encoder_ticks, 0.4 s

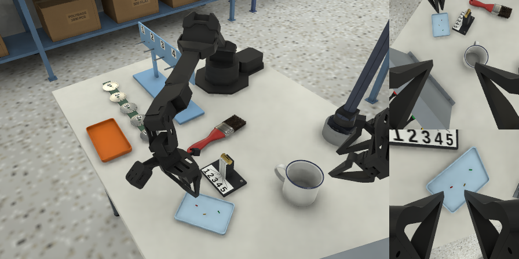R joints 34 48 50 21 78 32, 499 -88 857, -12 34 -93, 5 94 33, 32. L joints 49 -10 107 9 51 155, 313 142 1025, 25 -48 -84, -93 -37 -7, 66. Camera 753 295 1472, -43 -60 -67, -79 61 -4
2436,2590,2615,2283,2933,2417,32,2602,1939,3262,2155,2632,3816,66

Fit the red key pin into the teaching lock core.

2396,2572,2674,2409,2910,1937,32,2602,1939,3262,2155,2632,3816,66
